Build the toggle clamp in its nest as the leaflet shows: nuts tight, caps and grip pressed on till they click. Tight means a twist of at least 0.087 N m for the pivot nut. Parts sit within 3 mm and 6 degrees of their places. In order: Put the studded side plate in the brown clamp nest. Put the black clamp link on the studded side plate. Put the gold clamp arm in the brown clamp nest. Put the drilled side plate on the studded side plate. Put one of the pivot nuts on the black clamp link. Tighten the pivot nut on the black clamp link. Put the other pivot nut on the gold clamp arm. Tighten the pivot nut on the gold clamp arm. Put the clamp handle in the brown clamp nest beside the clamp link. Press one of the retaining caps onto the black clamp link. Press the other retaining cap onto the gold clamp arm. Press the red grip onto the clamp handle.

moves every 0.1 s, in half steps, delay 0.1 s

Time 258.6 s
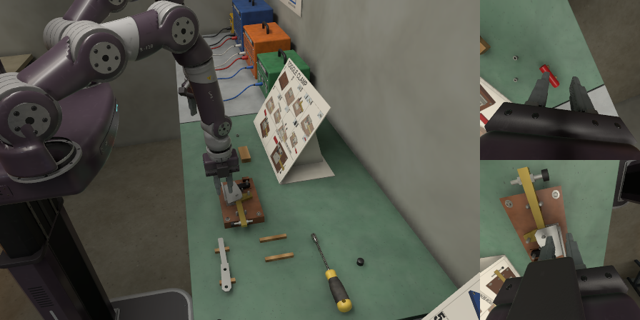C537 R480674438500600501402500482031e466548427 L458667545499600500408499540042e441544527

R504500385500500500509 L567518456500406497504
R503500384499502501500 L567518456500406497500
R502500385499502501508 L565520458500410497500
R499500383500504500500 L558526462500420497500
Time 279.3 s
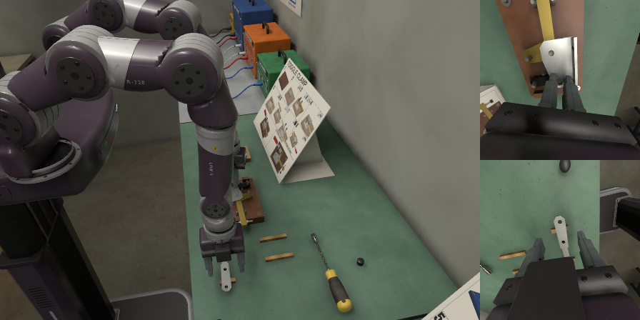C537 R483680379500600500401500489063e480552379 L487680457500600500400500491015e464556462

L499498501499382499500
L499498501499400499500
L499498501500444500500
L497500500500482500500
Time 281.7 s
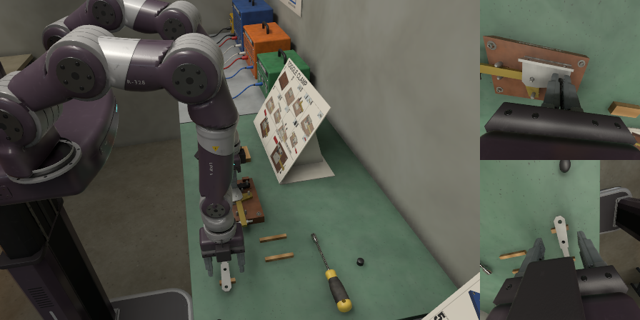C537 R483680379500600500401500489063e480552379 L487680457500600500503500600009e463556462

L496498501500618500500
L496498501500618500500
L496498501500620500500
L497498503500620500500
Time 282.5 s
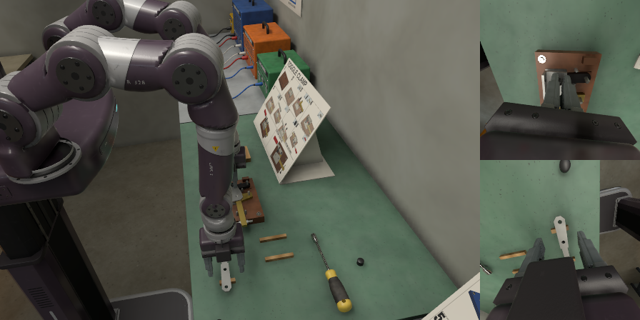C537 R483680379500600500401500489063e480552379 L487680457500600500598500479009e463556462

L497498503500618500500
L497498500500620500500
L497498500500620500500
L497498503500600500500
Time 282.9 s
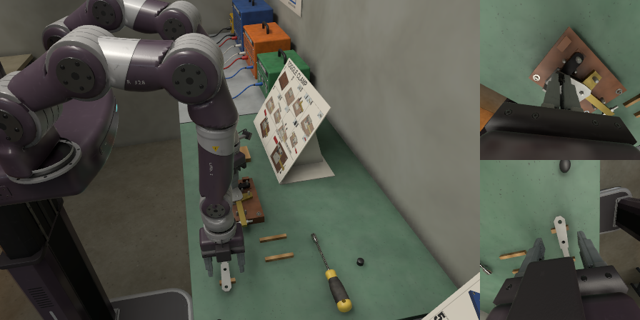C537 R483680379500600500401500489063e480552379 L487680457500600500547500412009e463556462

L497498503500556500500
hold
hold
L497498500500498500510
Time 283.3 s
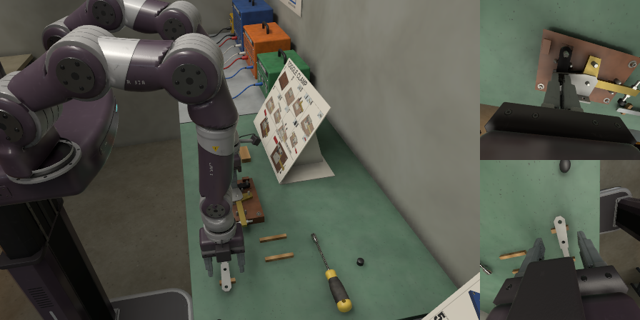C537 R483680379500600501401500489063e480552379 L487680457500600500524500403009e463556462

L497498500500500500506
hold
hold
L499498501500496500500
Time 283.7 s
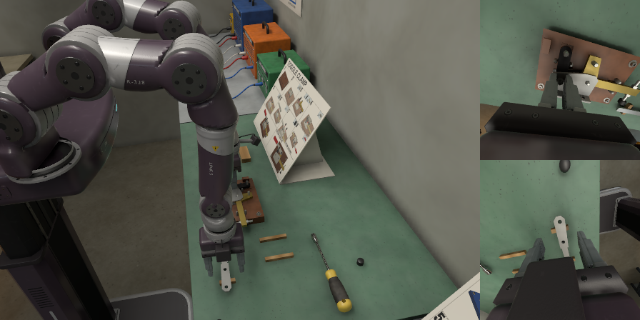C537 R482680379500600500401500489063e480552379 L486680457500600500524500403015e463556462

L499498501500460500500
L499498501500414500500
L499498501500388500500
L497498500501380501500
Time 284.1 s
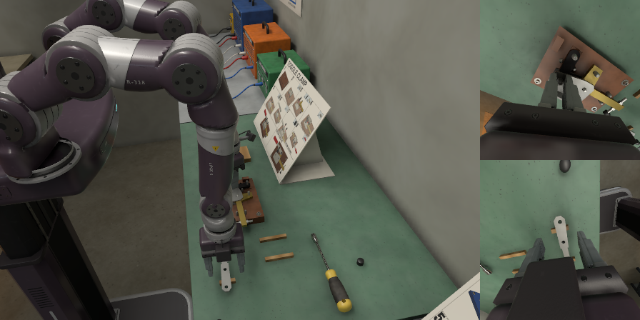C537 R483680379500600500401500489063e480552379 L487680457500600500568500427015e463556462

L497498500501380501500
L497498500500380500500
L499498501501382499500
L499498501501382499500
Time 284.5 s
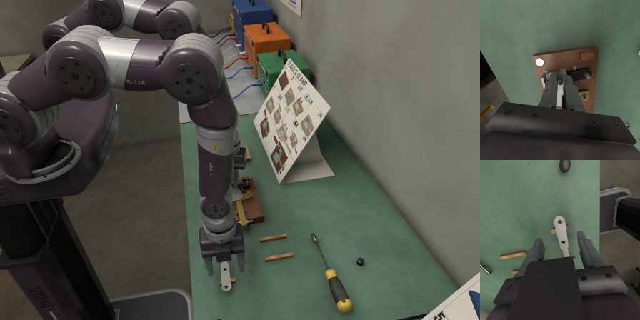C537 R483680379500600500401500489063e480552379 L487680457500600500600500505015e463556462

L499498501500380500500
L497498500500378500500
L497500500500380500500
L499500501500380500500
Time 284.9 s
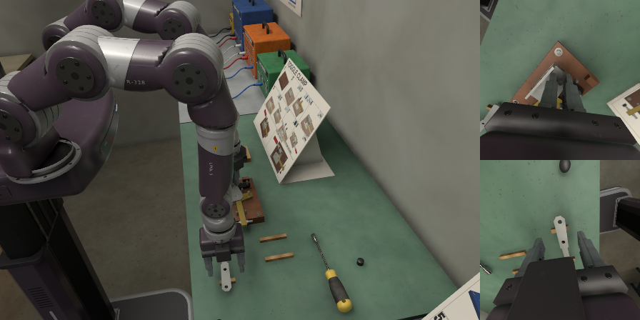C537 R483680379500600500401500489063e480552379 L486680457500600500560500580015e463557461

L499498501500382500500
L499498501501380499500
L497498500501380499500
L497498500500380500500
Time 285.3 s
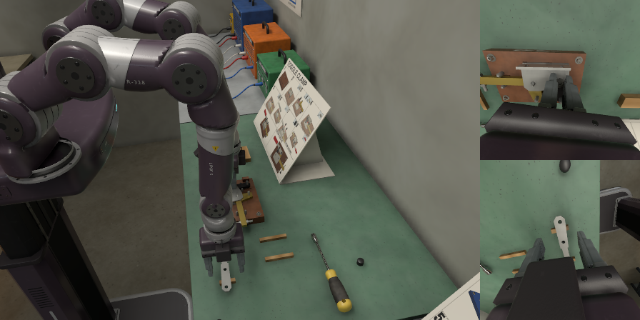C537 R483680379500600500401500489063e480552379 L487680457500600501477499597015e463557461

L499498501499380499500
L499498501501382499500
L497498500500382500500
L497498500500382500500
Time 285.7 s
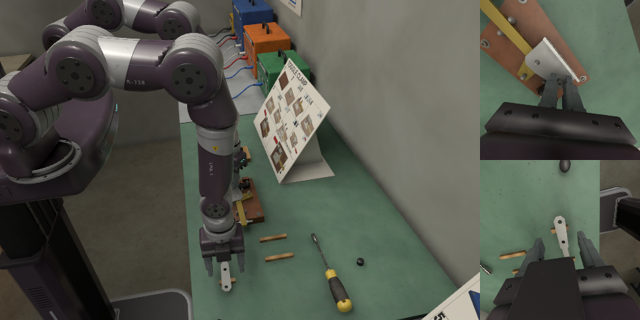C537 R483680379500600500401500489063e480552379 L487680457499600500411499545015e463557462

L499498501501380499500
L499498501501380499500
L499498501500382497500
L497498500499384499500
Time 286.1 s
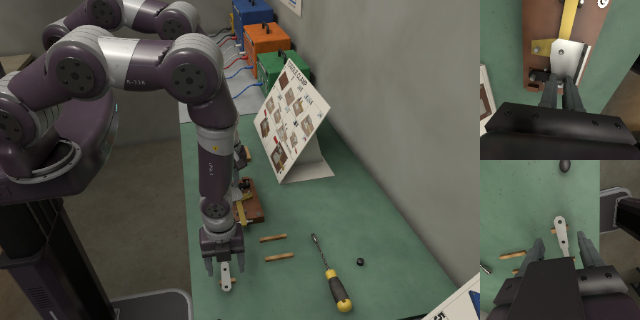C537 R483680379500600500401500489063e480552379 L487680457500600500408500461015e463557462

L496498501500418500500
hold
L499500501500494500500
hold
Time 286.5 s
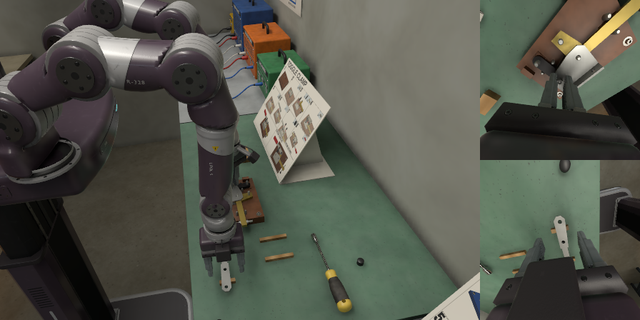C537 R483680379500600500401500489063e480552379 L486680457499600500428500430015e463557462

hold
L499498501500500500485
hold
L497498500
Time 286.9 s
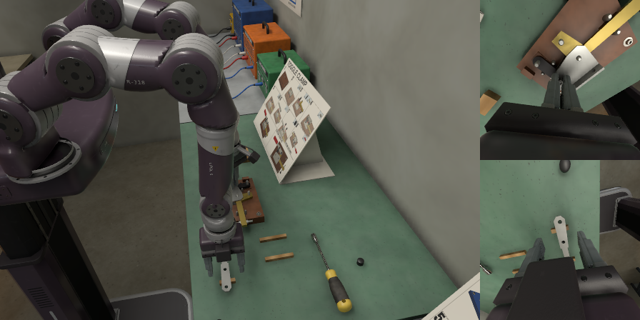C537 R483680379500600500401500489063e480552379 L487680458499600500428500430009e463557462

hold
L497498500500504500500
L497498500500540497500
L497498500500586497500
L497498500500612500500
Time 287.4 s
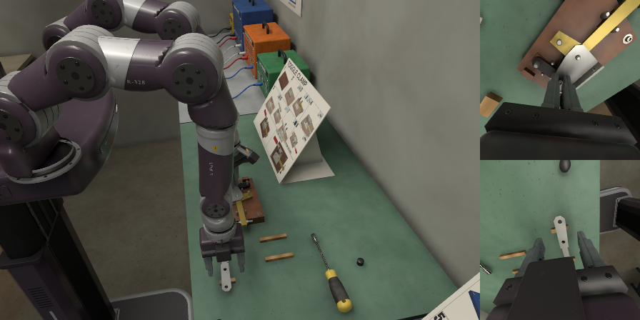C537 R483680379500600500401500489063e480552379 L487680457501600500416501446009e462557462

L497498500500618500500
L497498500500620500500
L497498500500618500500
L497498500500618500500
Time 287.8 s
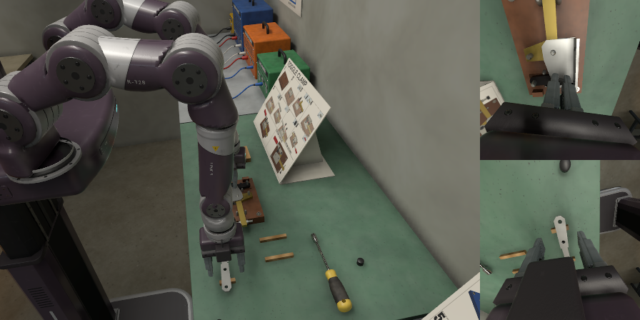C537 R483680379500600500401500489063e480552379 L487680457501600500404501528009e463557462

L497498500500620500500
L497498500501620501500
L497498500501618501500
L497498500500620500500
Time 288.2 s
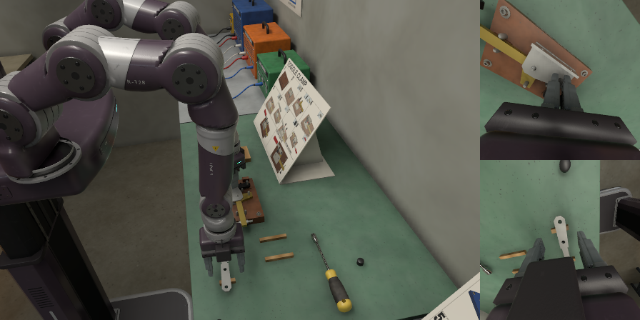C537 R483680379500600500401500489063e480552379 L487680457500600500461500592009e463557462

L497498500500618500500
L496498501500618500500
L496498501501620501500
L496498501501620501500
